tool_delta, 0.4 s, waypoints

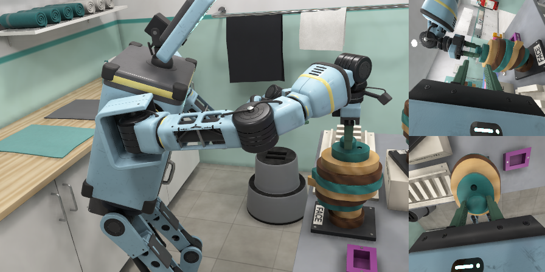R 351 499 972, 0 100 0, -31 0 -95, 42. L 275 490 1164, 25 0 -97, 0 100 0, 37. Base. Camera 765, -4 42 91, 99 10 0

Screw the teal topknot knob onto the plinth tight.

R501500503500500575490 L500500500 B500500500
